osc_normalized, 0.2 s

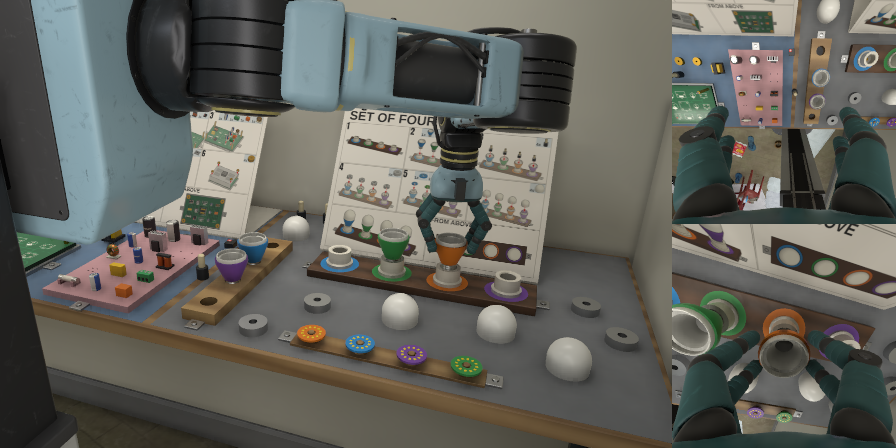R 513 -373 93, 0 0 -100, 26 -97 0, 49, tips 19 -32 130, 19 33 131, -19 33 131, -19 -33 131. L 437 91 324, 0 0 -100, 0 -100 0, 112, tips 19 66 131, 19 -66 131, -19 -66 131, -19 66 131. Base. Camera -360 -466 469, 88 30 -38, 33 -94 1

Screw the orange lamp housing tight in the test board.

[0.000, 0.000, 0.000, 0.001, 0.001, 0.662, 0.12, 0.000, 0.000, 0.000, 0.000, 0.000, 0.000, 0.000, 0.000, 0.000, 0.000, 0.000, 0.000, 0.000, 0.000, 0.000, 0.000, 0.000, 0.000, -1.00, 0.000, 0.000, 0.000, 0.000, 0.000, 0.000, 0.000, 0.000, 0.000, 0.000, 0.000, 0.000, 0.000, 0.000, 0.000]
